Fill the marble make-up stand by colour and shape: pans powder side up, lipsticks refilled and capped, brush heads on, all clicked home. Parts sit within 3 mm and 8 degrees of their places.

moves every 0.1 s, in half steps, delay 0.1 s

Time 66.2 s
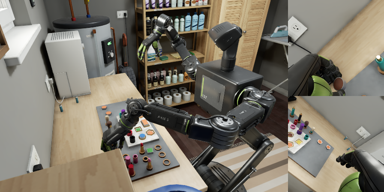C529 R502596537499600501409500458096t515488623i521606624m504606625r487607622l472604602e559594602 L461645398500600499597500524022t515472624i524434625m507435625r490460561l479460555e561603375

L528482597500480500500t501487497i498507499m499507498r500499497l500499498e456494559
L529502601500482500500t501485496i499508498m499508497l500499498e456502561
L531512602500482498500t502483495r500499498e455504567
L532512600500482498500m500508497e453506572
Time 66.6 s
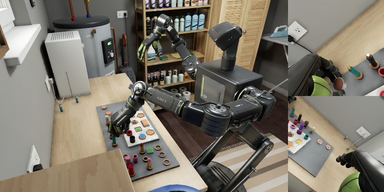C529 R502596538499600501409500458096t515488623i521606624m504606625r487607622l472604602e559594602 L467641419500600499593500538022t515472624i524434626m506435625r490459558l479459552e557597382

L531512602500484500500r499499499l500499499
L531512604500484500500
L531512602500484498500
L532514600500484498500i498508497r500499499
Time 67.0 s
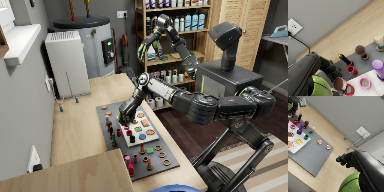C529 R502596538499600501409500458096t515488623i521606624m504606625r487607622l472604602e559594602 L472644442500600499587500549021t515471624i524434625m506436625r490458557l478458551e550595396

L529528593500482498500e469522588
L527540581502482500500
L518544546502488500500
L509542514500494500500
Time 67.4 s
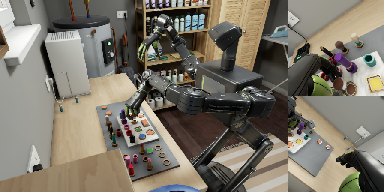C529 R502596538499600501409500458096t515488623i521606624m504606625r487607622l472604602e559594602 L477650461501600499580500560022t515471624i524434625m506436625r490458556l478458551e544597412

L506526499e492540511
hold
L504502499
hold
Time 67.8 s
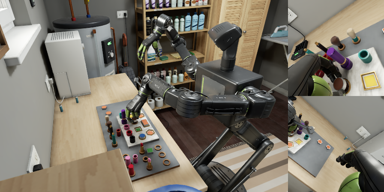C529 R502596537499600501409500458096t515488623i521606624m504606625r487607622l472604602e559594602 L477655461501600499579500561022t515471624i524434625m506436625r490458556l478458551e543601414

L506502501
L508508502
L508514500502500502500
L506514499
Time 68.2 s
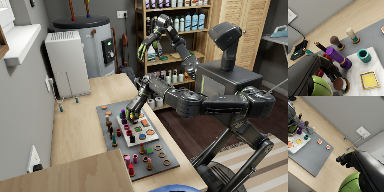C529 R502596538499600501409500458096t515488623i521606624m504606625r487607622l472604602e559594602 L478656461501600499579500561022t515471624i524434625m506436625r490458556l478458551e543602414

L506512499500498502500e495532507
L506508501
hold
hold
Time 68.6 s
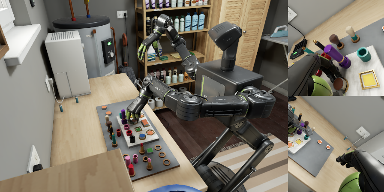C529 R502596538499600501409500458096t515488623i521606624m504606625r487607622l472604602e559594602 L478658461499600499578501562021t515472624i524434625m506436625r490458556l478458551e543604413

hold
L506502501
L506500501t501488497i499506499m500506498r500499500
Lt500496499i500502499m500502499r500499500
Lt500501500i500499500m500499500r500501500
Lt500503500i500497500m500497500r500501500
Lt500504500i500496500m500496500
hold
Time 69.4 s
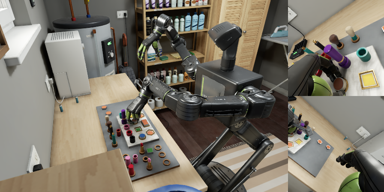C529 R502596538499600501409500458096t515488623i521606624m504606625r487607622l472604602e559594602 L478658461499600499579501562025t515474624i524432625m506434625r490458556l478458551e543604413

Li500499500
Lt500502500m500498500r500500503l501502502
Lm500498500r500501504l501502505
Li500499500r500501507l500501504
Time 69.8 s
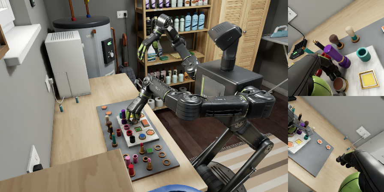C529 R502596538499600501409500458096t515488623i521606624m504606625r487607622l472604602e559594602 L478657461499600499579501562032t515477624i524430625m506430625r490458558l479459552e543604413

L506498499l500501503
L506492499r500501504l500500502
L506484501t500495500i500504500m500504500r500500503l501501504
L506484499
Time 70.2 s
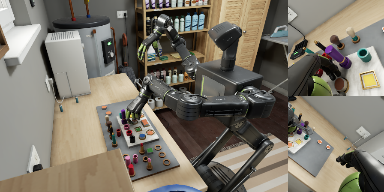C529 R502596538499600501409500458096t515488623i521606624m504606625r487607622l472604602e559594602 L478656461499600499578501562033t515477624i524429625m506429625r490460564l478461556e543604413

L507488497500500498500m500504500
L507494497t500496500i500504500m500504500r500500501l500500501
L504498499t500496500i500504500m500504500
Lm500504500
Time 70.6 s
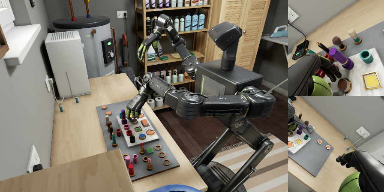C529 R502596538499600501409500458096t515488623i521606624m504606625r487607622l472604602e559594602 L478654461500600499578500562022t515472624i524434625m506435625r490460566l479461559e543603413

Lt500496500i500504500m500504500
Lt500496500i500504500m500504500
Lt500496500i500504500m500504500
Lt500496500i500504500m500505500
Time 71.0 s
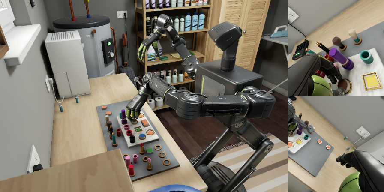C529 R502596538499600501409500458096t515488623i521606624m504606625r487607622l472604602e559594602 L478654461500600499578500562013t515467624i524439625m506439625r490460566l479461560e543603413

Lt500496500i500504500m500505500
Lt500496500i500504500m500505500
Lt499496500i500504500m500505500
Lt499496500i500504500m500505500
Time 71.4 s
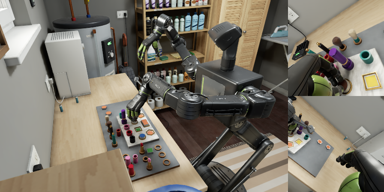C529 R502596538499600501409500458096t515488623i521606624m504606625r487607622l472604602e559594602 L478654461500600499578500562003t516462624i524444625m506445625r490460566l479461560e543603413

L506502499t500496500i500505500
L506510499t500499500i500501500m500501500
L506518499t501494498i499503499m500503499r500500499l500500499
L506520501t501488496i498505498m499506497r500500497l501500497
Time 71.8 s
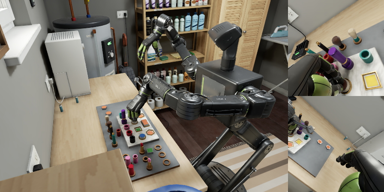C529 R502596538499600501409500458096t515488623i521606624m504606625r487607622l472604602e559594602 L478655461500600499578501562000t515460624i524448625m506449625r490460566l479461560e543603413

L506526501t502482493i498508497m499509496
L506534499m499508496r500500497
L506538499r500500497l501500497
L508538502
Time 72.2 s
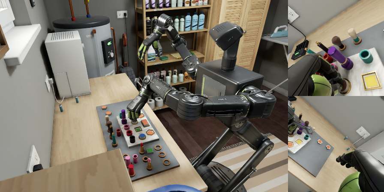C529 R502595538499600501409500458096t515488623i521606624m504606625r487607622l472604602e559594602 L478655461498600499578502562000t515457624i523451624m506451625r490460563l479461557e543604413

Lr500500497
L506538501r500500497l500500498
hold
L508536502r500499497l500499498
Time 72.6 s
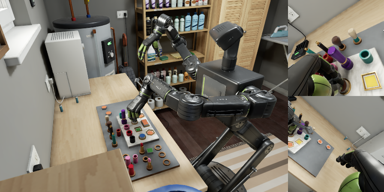C529 R502595538499600501409500458096t515488623i521606624m504606625r487607622l472604602e559594602 L478655461498600500578502562000t514458624i523452624m506451625r491460560l479461554e543604413

L508526500
L506514499
L506502499r499499499l500499499
L506492499r499499499
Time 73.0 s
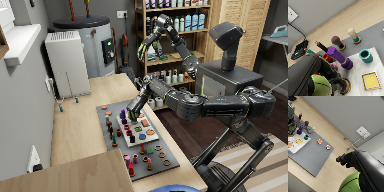C529 R502596538499600501409500458096t515488623i521606624m504606625r487607622l472604602e559594602 L477655461500600499578501562000t514458624i523452624m506451625r491459557l479460552e543604413

L501492496
L498500491r500499499l500499499
L499510494r500499499e496514509
L504518499r500499499e496514511
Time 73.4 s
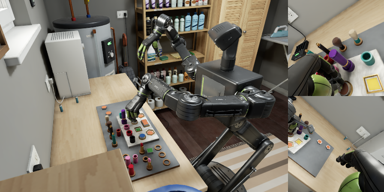C529 R502596538499600501409500458096t515488623i521606624m504606625r487607622l472604602e559594602 L476655460500600499578500562000t515457624i523450624m506451625r490458556l479459551e543604413

L508520502
L510528502
L513534505t502488496i499503499m500505498r500499499l500499499
L515538505t502491497i499501500m500504498
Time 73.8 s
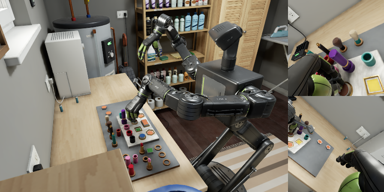C529 R502595538499600501409500458096t515488623i521606624m504606625r487607622l472604602e559594602 L476655459498600499578502562000t515457624i523451624m506451625r490457556l478458551e543603413

L515540505t502485494i499504498m499507496l500499500
L511534504t502486494i498507497l500500501
hold
hold
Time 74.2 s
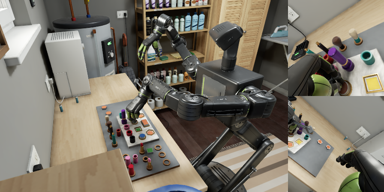C529 R502596538499600501409500458096t515488623i521606624m504606625r487607622l472604602e559594602 L477656460498600499578502562000t515455623i523449625m505451625r490457555l478458550e543604412

L510522502
L508510502
L508498500
L508484500r500500501
L506466499500506500500t501494497i499502499m501502498r500501502l500501501
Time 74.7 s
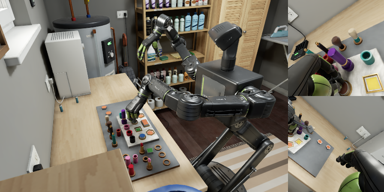C529 R501596538499600501409500458096t515488623i521606624m504606625r487607622l472604602e559594602 L477656460500600499578501562000t515455623i523449625m505451625r490457555l478458551e543604413

L506452499500512500500t501508500i500492500m501491500r500501503l501502504
L504432499500520500500t500517501i501488501m501485501r500502508l501504506
L499420496500526500500i501486501m501485501r500502505l501502507e507470493
L485430481500530500500r500501503
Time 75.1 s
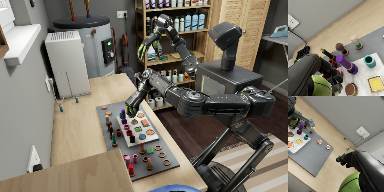C529 R502596538499600501409500458096t515488623i521606624m504606625r487607622l472604602e559594602 L476645459500600499584501555003t515461623i523443625m506443624r490458559l478460554e544598410

L470452466500532500500i500495500r500500502
L454476452500532498500t500502500l500500502
L444494444502532500500r500500502
L438506439502532500500r500500502
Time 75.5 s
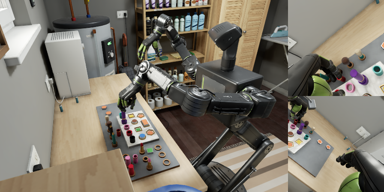C529 R502596538499600501409500458096t515488623i521606624m504606625r487607622l472604602e559594602 L469633453500600498594500533023t515472624i524434626m507434625r490459564l478461559e547594405

L441510438500532500500
L449514445500528502500
L464518463502524502500r500501501
L485526483502518502500
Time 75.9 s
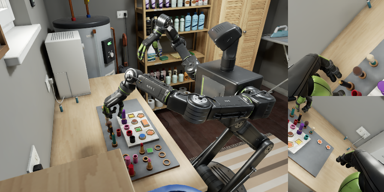C529 R502596538499600501409500458096t515488623i521606624m504606625r487607622l472604602e559594602 L455635439500600499599500511024t515473624i524434626m507434625r490459565l478461560e547599401

L501532496500510502500
L507520503
L513508509
hold
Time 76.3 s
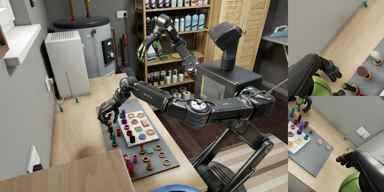C529 R502596538499600501409500458096t515488623i521606624m504606625r487607622l472604602e559594602 L451640436500600499600500503024t515473624i524434626m507434625r490460566l478461560e546603401

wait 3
L514498513
L513498515
hold
hold
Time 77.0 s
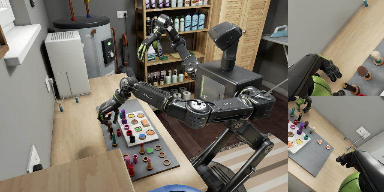C529 R502596538499600501409500458096t515488623i521606624m504606625r487607622l472604602e559594602 L451640436500600499600500504024t515473624i524434626m507434625r490460566l478461560e546603401

hold
L514516511500504500500e488514532
L514532511
L512542511
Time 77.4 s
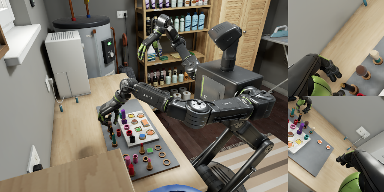C529 R502596538499600501409500458096t515488623i521606624m504606625r487607622l472604602e559594602 L451642436500600499600500504024t515473624i524434626m507434625r490460566l478461560e546603400

L513546509t500496500i500506500m500505500
L513538509
L511526508t500496500i500506500m500505500
L513512509t500496500i500506500m500505500
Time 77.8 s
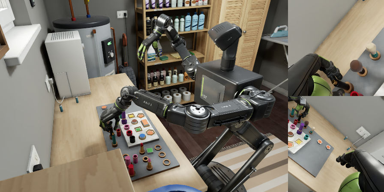C529 R502596538499600501409500458096t515488623i521606624m504606625r487607622l472604602e559594602 L451651436500600499600500503017t515470624i524439626m507438625r490460566l478461560e546608399

L512504511i500506500m500505500
Lt500496500i500506500m500505500
Lt500501500i499502499m500506499
Lt500497499i499503499m499502499l501500499
